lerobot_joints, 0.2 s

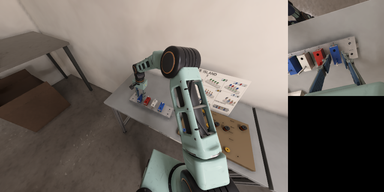R joints -33 52 16 78 -18 51 59, 466 406 58, 1 0 -100, 9 100 0, 41. Torso joints 436. Base. Head 24 50. Camera -9 166 694, 59 26 -77, 40 -92 0
{"j1.pos": -33.1, "j2.pos": 52.4, "j3.pos": 16.5, "j4.pos": 78.5, "j5.pos": -17.6, "j6.pos": 51.2, "j7.pos": 59.4, "grip.pos": 30, "t1.pos": 436.0, "forward.pos": 0.0, "left.pos": 0.0, "turn_left.pos": 0.0, "pan.pos": 23.7, "tilt.pos": 50.1}

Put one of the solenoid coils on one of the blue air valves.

{"j1.pos": -32.4, "j2.pos": 48.6, "j3.pos": 17.1, "j4.pos": 78.7, "j5.pos": -16.5, "j6.pos": 54.8, "j7.pos": 58.5, "grip.pos": 30, "t1.pos": 436.0, "forward.pos": -0.2, "left.pos": -0.2, "turn_left.pos": 0.0, "pan.pos": 23.7, "tilt.pos": 50.1}
